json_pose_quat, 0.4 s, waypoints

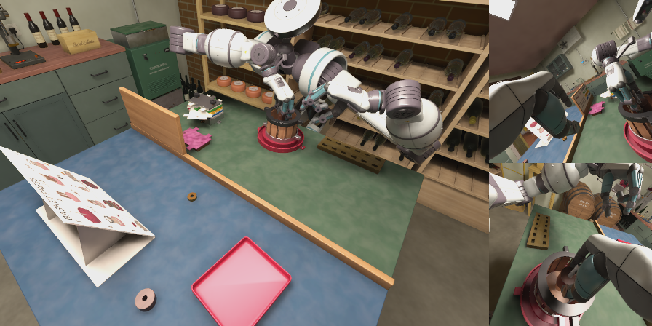R 382 219 132, -13 1 -99, 19 98 -2, 24, tips 22 26 153, 23 86 155, 9 56 79. L 473 418 263, 37 -53 -76, -43 63 -65, 23, tips 22 -28 153, 23 -88 155, 8 -55 93. Base. Camera 1069 819 660, -46 -58 -67, -79 61 1
{"right": {"position": [0.382, 0.219, 0.132], "rotation": [0.065, -0.095, -0.993, 0.002], "gripper": 0.024, "thumb": [0.022, 0.026, 0.153], "index": [0.023, 0.086, 0.155], "middle": [0.009, 0.056, 0.079]}, "left": {"position": [0.473, 0.418, 0.263], "rotation": [0.102, -0.276, 0.897, -0.329], "gripper": 0.023, "thumb": [0.022, -0.028, 0.153], "index": [0.023, -0.088, 0.155], "middle": [0.008, -0.055, 0.093]}, "base": [0.000, 0.000, 0.000]}

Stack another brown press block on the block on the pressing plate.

{"right": {"gripper": 0.023, "thumb": [0.021, 0.026, 0.153]}, "left": {"position": [0.508, 0.422, 0.253], "rotation": [0.098, -0.321, 0.886, -0.321], "gripper": 0.034, "thumb": [0.022, -0.020, 0.153], "index": [0.021, -0.097, 0.155]}}
